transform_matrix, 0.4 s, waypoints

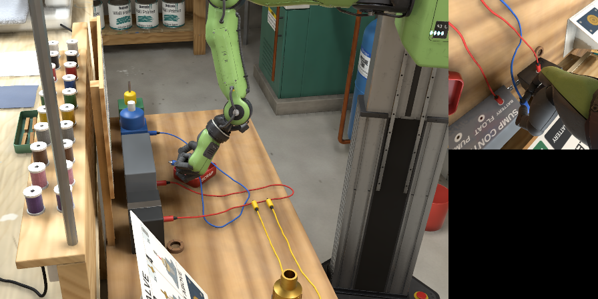R 208 -614 127, -27 -85 -45, 81 5 -58, 2, tips 17 34 106, 18 58 108, 6 45 63, -10 43 55. Base. Camera 1408 -357 949, -84 -9 -53, -12 99 2
matrix: -0.514 0.814 -0.269 0.208 0.520 0.046 -0.853 -0.614 -0.683 -0.579 -0.447 0.127; gripper: 0.002; thumb: 0.017 0.034 0.106; index: 0.018 0.058 0.108; middle: 0.006 0.045 0.063; ring: -0.010 0.043 0.055
base: 0.000 0.000 0.000

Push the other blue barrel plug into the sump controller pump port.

matrix: -0.512 0.816 -0.268 0.207 0.523 0.048 -0.851 -0.614 -0.682 -0.576 -0.451 0.138; gripper: 0.000; thumb: 0.018 0.045 0.101; index: 0.020 0.048 0.102; middle: 0.006 0.045 0.062; ring: -0.010 0.042 0.056
